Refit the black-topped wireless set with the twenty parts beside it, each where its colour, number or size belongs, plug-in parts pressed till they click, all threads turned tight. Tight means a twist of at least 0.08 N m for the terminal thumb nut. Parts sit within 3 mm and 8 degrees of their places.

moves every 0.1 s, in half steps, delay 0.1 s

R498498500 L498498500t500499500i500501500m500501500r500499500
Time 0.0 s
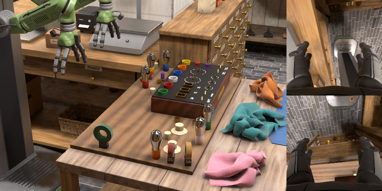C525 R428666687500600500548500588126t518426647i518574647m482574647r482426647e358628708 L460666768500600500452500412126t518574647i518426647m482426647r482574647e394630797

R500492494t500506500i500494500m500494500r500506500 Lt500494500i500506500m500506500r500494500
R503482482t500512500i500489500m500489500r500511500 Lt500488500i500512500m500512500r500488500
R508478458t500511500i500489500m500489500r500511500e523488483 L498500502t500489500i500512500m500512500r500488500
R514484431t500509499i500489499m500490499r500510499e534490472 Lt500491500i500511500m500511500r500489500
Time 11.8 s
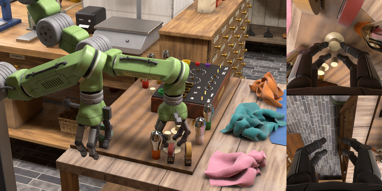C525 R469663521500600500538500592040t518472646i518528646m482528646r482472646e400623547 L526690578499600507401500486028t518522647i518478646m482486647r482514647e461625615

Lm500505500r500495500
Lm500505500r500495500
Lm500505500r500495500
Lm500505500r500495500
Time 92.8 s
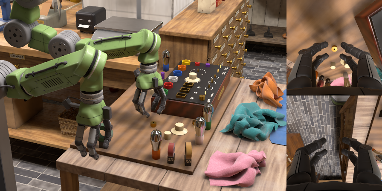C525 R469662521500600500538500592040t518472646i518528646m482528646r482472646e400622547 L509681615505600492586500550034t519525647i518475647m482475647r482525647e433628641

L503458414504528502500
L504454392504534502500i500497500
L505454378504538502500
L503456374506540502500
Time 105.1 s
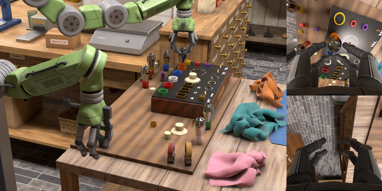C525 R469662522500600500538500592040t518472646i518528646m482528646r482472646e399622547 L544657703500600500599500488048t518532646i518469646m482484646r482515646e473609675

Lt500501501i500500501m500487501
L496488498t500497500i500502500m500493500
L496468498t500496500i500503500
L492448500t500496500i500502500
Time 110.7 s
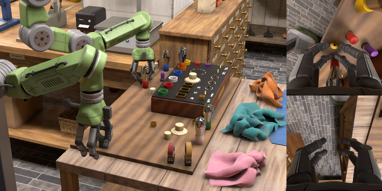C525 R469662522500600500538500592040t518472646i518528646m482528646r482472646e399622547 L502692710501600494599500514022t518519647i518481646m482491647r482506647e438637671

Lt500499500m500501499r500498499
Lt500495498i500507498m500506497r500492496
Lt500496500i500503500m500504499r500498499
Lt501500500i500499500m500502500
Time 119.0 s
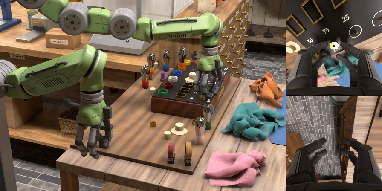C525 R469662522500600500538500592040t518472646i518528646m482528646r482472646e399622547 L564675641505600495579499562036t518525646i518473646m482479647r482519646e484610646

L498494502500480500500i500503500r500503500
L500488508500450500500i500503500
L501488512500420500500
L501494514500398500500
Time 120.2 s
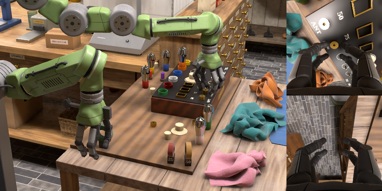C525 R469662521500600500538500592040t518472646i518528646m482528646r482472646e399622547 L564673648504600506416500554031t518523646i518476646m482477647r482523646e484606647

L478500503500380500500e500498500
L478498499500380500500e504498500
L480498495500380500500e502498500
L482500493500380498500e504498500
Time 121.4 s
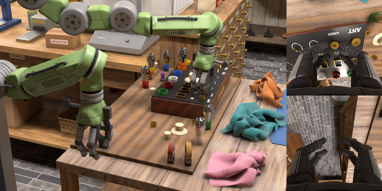C525 R469662521500600500538500592040t518472646i518528646m482528646r482472646e399622547 L557674647494600504449500414021t518518646i518481646m482483647r482518646e484604647

Lt500501500i500504500m500505500r500496500
L496498500i500499500m500505500r500496500
Li500499500m500505500r500495500
Lm500505500r500495500
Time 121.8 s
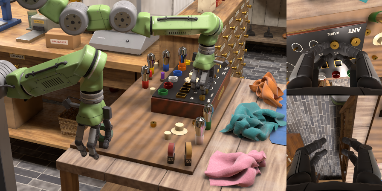C525 R469662521500600500538500592040t518472646i518528646m482528646r482472646e399622547 L557674647494600504449500414019t518518647i518483647m482488647r482514646e484604647

Lm500506500r500495500
Lr500495500
Lr500495500
Lt500499500i500502500m500503499r500498500
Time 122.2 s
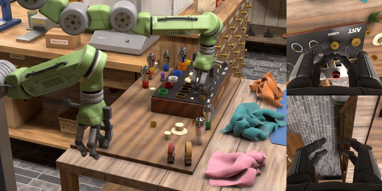C525 R469662521500600500538500592040t518472646i518528646m482528646r482472646e399622547 L557674647494600504449500414020t518519647i518482647m482494647r482508647e484604647

Lt500493498i500511497m500511495r500490496
Lt500497500i500503500m500502499r500496499
Li500503499m500504498r500495498
Lt500493497i500510496m500512494r500488494
Lt500487494i500518491m500520489r500480489
L496498500500502498500t500485493i500521490m500523487r500478488
L498498502500520498500
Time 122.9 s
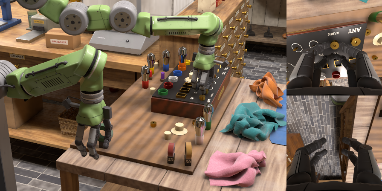C525 R469662521500600500538500592040t518472646i518528646m482528646r482472646e399622547 L557674647494600504449500414015t518516646i518485646m482495646r482506646e484604647

L500498504500548500500m500522488
L506498506500580500500i500520491
L510498509500604500500t500487495
L512498507500616500500
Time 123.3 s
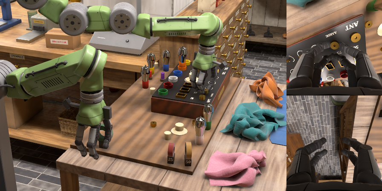C525 R469662522500600500538500592040t518472646i518528646m482528646r482472646e399622547 L558675648495600506425500434015t518516646i518485646m482496646r482506646e484606647

L512498503500620500500
L512498499500620500500
L512498497500620500500
L510498493500620500500
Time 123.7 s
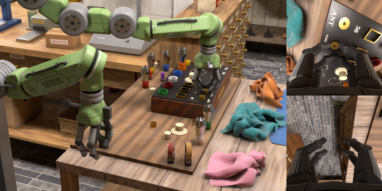C525 R469662522500600500538500592040t518472646i518528646m482528646r482472646e399622547 L562675649501600507403500523015t518516646i518485646m482496646r482506646e484610647

L509498490500620500500
L507498486500620500500
L503498484500620500500
L499498484500620500500
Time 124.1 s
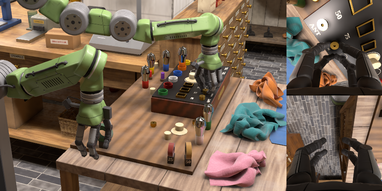C525 R469662521500600500538500592040t518472646i518528646m482528646r482472646e399622547 L565675646506600503453500588015t518516646i518485646m482496646r482506646e484612647

L497498484500620500500
L493498484500620500500
L489498485500620500500
L489498487500606500500
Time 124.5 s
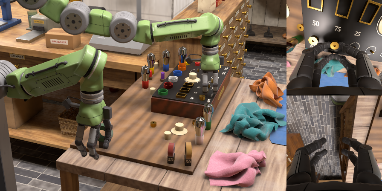C525 R469662521500600500538500592040t518472646i518528646m482528646r482472646e399622547 L565675643506600498536500593015t518516646i518485646m482496646r482506646e484614647

L488498491500588500500
L490498495500556500500
L494498500500524498500
hold
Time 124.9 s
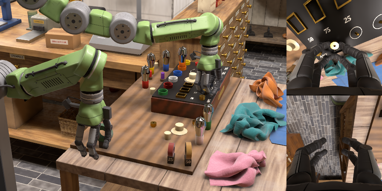C525 R469662521500600500538500592040t518472646i518528646m482528646r482472646e399622547 L564675641504600495578500562015t518516646i518485646m482496646r482506646e484615646

L496498502500500500500
hold
Lt500488495i500518493m500520490r500480490
Lt500495498i500509497m500509496r500491496
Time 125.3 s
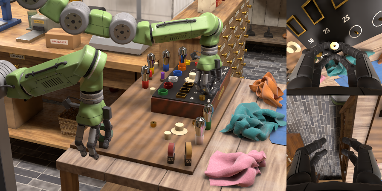C525 R469662521500600500538500592040t518472646i518528646m482528646r482472646e399622547 L564675641504600495579500562016t518516646i518484646m482495647r482507646e484615647

Lt500501500i500501500m500499500r500501500
Li500499500
Lt500502500i500499500m500499500r500501500
Lt500502500i500498500m500498500r500502500
Lt500504500i500497500m500497500r500503500
Lt500508501i500491500m500487500r500513500
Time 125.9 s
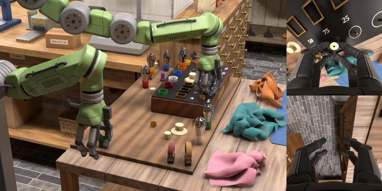C525 R469662522500600500538500592040t518472646i518528646m482528646r482472646e399622547 L564675641504600495579500562022t518519646i518481647m482492647r482509647e484615647

Lt500506501m500484500r500514500
Lt500502500i500496500
Li500501500
hold
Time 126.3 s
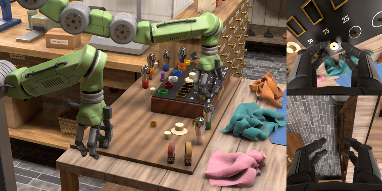C525 R469662522500600500538500592040t518472646i518528646m482528646r482472646e399622547 L564675641504600495579500562033t518524647i518475647m482478647r482522647e484615647

hold
L498494502500480500500
L500490504500450500500
L504490508500420500500
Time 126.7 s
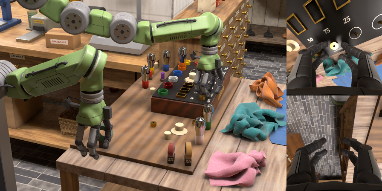C525 R469662522500600500538500592040t518472646i518528646m482528646r482472646e399622547 L564674641505600496568500574031t518524646i518477647m482477647r482523647e484614647

L503494512500398498500
L501496514500384498500
L497498516500380500500
L495496516500380500500
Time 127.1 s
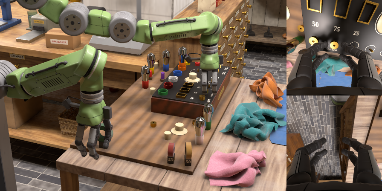C525 R469662521500600500538500592040t518472646i518528646m482528646r482472646e399622547 L566674644507600500507500600031t518524646i518477647m482477647r482523647e483613647

L493496516500380500500
L487498513500380500500
L485498513500380498500
L481498509500380498500
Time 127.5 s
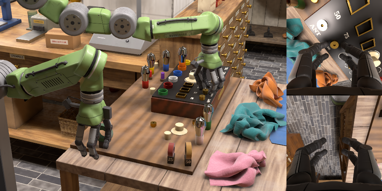C525 R469662521500600500538500592040t518472646i518528646m482528646r482472646e399622547 L564674648504600506422500563031t518524646i518477647m482477647r482523647e484609647

L480496507500380500500
L480496503500380500500
L480496499500380500500
L480500495500380500500
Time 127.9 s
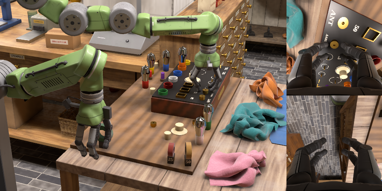C525 R469662522500600500538500592040t518472646i518528646m482528646r482472646e399622547 L561674649499600507402500482031t518524646i518477647m482477647r482523647e484603647

L480500493500382500500
L482500491500394498500
L486500491500412498500i500501500m500502500r500499500
L490502493500446500500t500496500i500505500m500506500r500495500
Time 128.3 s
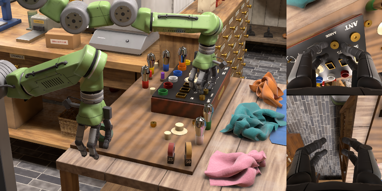C525 R469662521500600500538500592040t518472646i518528646m482528646r482472646e399622547 L558674647495600505435500424031t518524646i518477647m482477647r482523647e485598647

L494500498500476500500
Lt500496500i500505500m500506500r500495500
Lt500496500i500505500m500506500r500495500
Lt500496500i500505500m500506500r500495500
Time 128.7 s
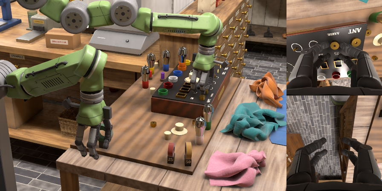C525 R469662521500600500538500592040t518472646i518528646m482528646r482472646e399622547 L558675647494600504449500414022t518520646i518482647m482483647r482518647e485598647

Lt500498500i500505500m500506500r500495500
Lt500501500i500500499m500506500r500495500
Lm500506500r500495500
Lm500506500r500494500
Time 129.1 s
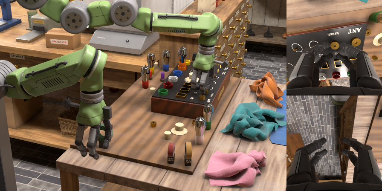C525 R469662522500600500538500592040t518472646i518528646m482528646r482472646e399622547 L558675647494600504449500414021t518519647i518483647m482491647r482512647e485598647

Lm500505500r500494500
Li500499501r500494500
Lt500495499i500505499m500506497r500494498
Lt500489496i500514495m500515492r500487493
Lt500484494i500521491m500522487r500480488
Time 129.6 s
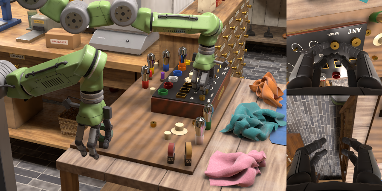C525 R469662521500600500538500592040t518472646i518528646m482528646r482472646e399622547 L558675647494600504449500414020t518519647i518483647m482494648r482507647e485598647

L498498502500520500500t500485494i500521491m500522488r500479488
L500498504500550500500r500480489
L504498506500580500500
L508498508500604500500
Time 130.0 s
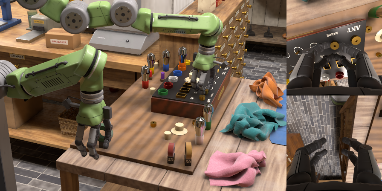C525 R469662521500600500538500592040t518472646i518528646m482528646r482472646e399622547 L558675647494600505436500423015t518516646i518485646m482496646r482506646e485599647

L510498507500616500500
L512498503500620500500
L512498499500620500500
L512496497500620500500
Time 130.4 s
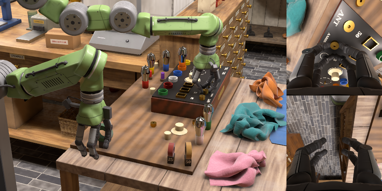C525 R469662522500600500538500592040t518472646i518528646m482528646r482472646e399622547 L562675649500600507400500501015t518516646i518485646m482496646r482506646e484606647

L510498493500620500500
L509498490500620500500
L507496486500620500500
L503498486500620500500
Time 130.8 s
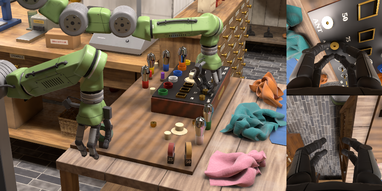C525 R469662521500600500538500592040t518472646i518528646m482528646r482472646e399622547 L565675647505600505435500576015t518516646i518485646m482496646r482506646e484609647

L501496484500620500500
L497496484500620500500
L493496484500620500500
L489498485500620500500
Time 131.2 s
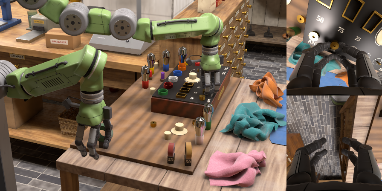C525 R469662521500600500538500592040t518472646i518528646m482528646r482472646e399622547 L566675644507600500504500600015t518516646i518485646m482496646r482506646e484611647

L489498487500608500500
L488496491500588500500
L490496495500556498500
hold
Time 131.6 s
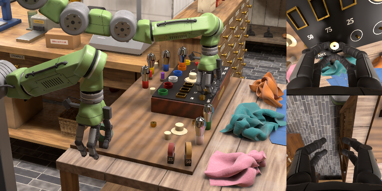C525 R469662521500600500538500592040t518472646i518528646m482528646r482472646e399622547 L564675641504600495575500566015t518516646i518485646m482496646r482506646e484613647

hold
L496498500500500500500t500488495i500518492m500519490r500482490
Lt500494498i500509497m500509496r500492496
Lt500501500i500500501m500500501r500500501
Lt500501500i500499500m500499500r500501500
Lt500502500i500499500m500498500r500501500
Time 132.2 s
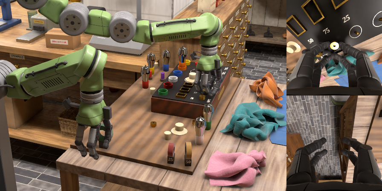C525 R469662522500600500538500592040t518472646i518528646m482528646r482472646e399622547 L564675641505600495578500562019t518518646i518483647m482494647r482508647e483613647

L496498500t500502500i500498499m500498499r500501499
Lt500504499i500497499m500497499r500503499
Lt500508500i500491500m500487500r500513500
Lt500505500i500493500m500484500r500514500
Lt500502501i500496501
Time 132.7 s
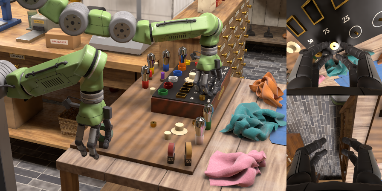C525 R469662522500600500538500592040t518472646i518528646m482528646r482472646e399622547 L564675641505600495578500562030t518524646i518477646m482487646r482515646e483613647

Lt500499500i500501500r500506500
L498494502500480500500
L502490504500452500500t500499500i500501500
L504490508500420500500
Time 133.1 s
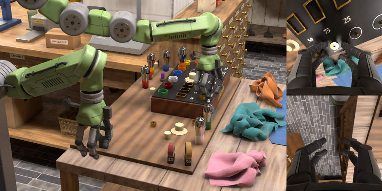C525 R469662522500600500538500592040t518472646i518528646m482528646r482472646e399622547 L565674641505600495568500573031t518524646i518476646m482477646r482523646e484612647

L503494512500396500500
L501498516500384500500
L497498518500380500500
L495496516500380500500
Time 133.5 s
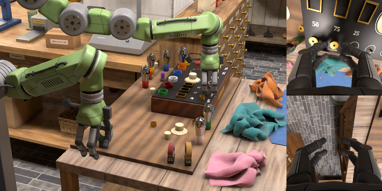C525 R469662521500600500538500592040t518472646i518528646m482528646r482472646e399622547 L566674645507600500496500600031t518524646i518476646m482477646r482523646e484610647

L491498516500380500500
L489496513500380498500e502488498
L483498511500380498500e500494498
L481498509500382500500e504498498
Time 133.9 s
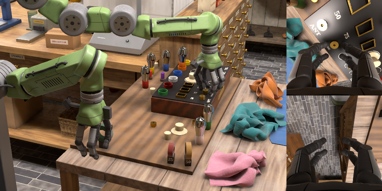C525 R469662522500600500538500592040t518472646i518528646m482528646r482472646e399622547 L564674648505600506422500563031t518524646i518476646m482477646r482523646e483607647

L480496507500380500500e504494498
L480498503500380500500e506498498
L480496499500380500500e504496498
L478500495500380500500e504496498
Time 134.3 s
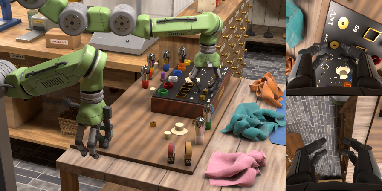C525 R469663522500600500538500592040t518472646i518528646m482528646r482472646e399622547 L561674649500600507400500493031t518524646i518476646m482477646r482523646e484607647

L480500493500380500500e502498498
L482502491500394500500e502498500
L486502491500412500500t500499500i500501500r500499500e502498500
L492500494500444500500t500495500i500505500m500504500r500496500e502496498
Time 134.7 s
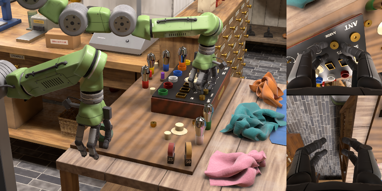C525 R469662521500600500538500592040t518472646i518528646m482528646r482472646e399622547 L558674647494600504440500420031t518523646i518476646m482477646r482523646e484607647

L494500498500476500500
Lt500495500i500505500m500504500r500496500
Lt500495500i500505500m500504500r500496500
Li500505500m500504500r500496500
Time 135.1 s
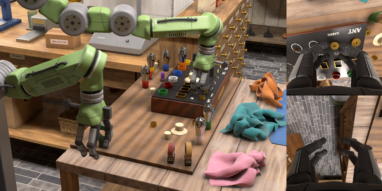C525 R469662521500600500538500592040t518472646i518528646m482528646r482472646e399622547 L558675647494600504449500414020t518518647i518482647m482481646r482519646e484607647

Lt500501500i500505500m500504500r500496500
Li500500499m500504500r500496500
L496498500i500500499m500504500r500496500
Lm500504500r500496500
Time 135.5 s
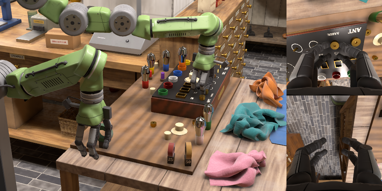C525 R469662522500600500538500592040t518472646i518528646m482528646r482472646e399622547 L558675647494600504449500414020t518519647i518483646m482486646r482514646e484607647

Lm500504500r500495500
Lm500504500r500495500
Lm500505500r500495500
Lm500505500r500495500
